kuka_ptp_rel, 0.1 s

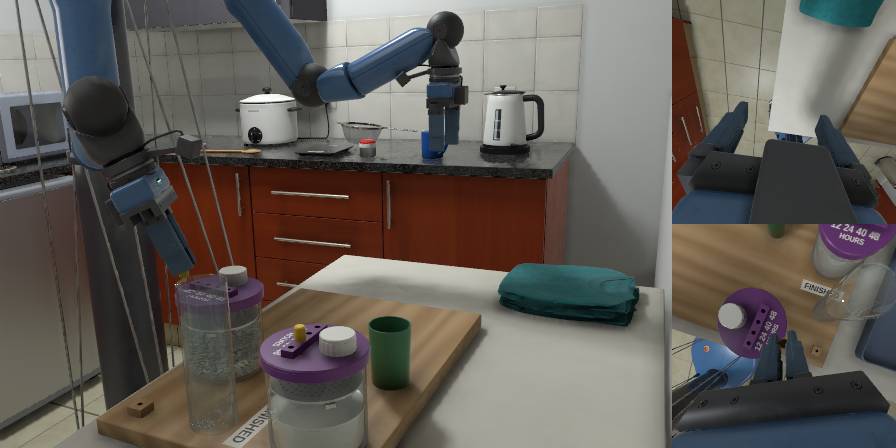R joints 43 7 102 22 -100 115, 443 -444 204, 34 18 -92, 46 -89 0, 12. L joints 2 30 85 0 -115 -2, 596 229 280, 0 0 -100, 0 -100 0, 94. Torso joints 833. Base. Camera 996 -1082 456, -44 87 -25, 90 44 -4

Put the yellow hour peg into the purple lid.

R: PTP_REL {A1 -1.09, A2 -0.08, A3 0.03, A4 0.28, A5 -0.81, A6 -2.07}
R: GRIP(0.1)
